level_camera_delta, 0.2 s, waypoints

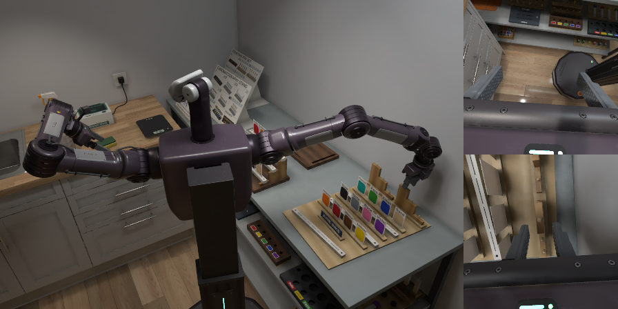R 674 1010 1205, -9 98 19, 92 0 40, 34. L -551 802 1268, 55 77 32, 50 0 -87, 110. Base. Camera 1162, -3 57 82, 100 5 0

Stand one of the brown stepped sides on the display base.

R499513500 L500500500 B500500500
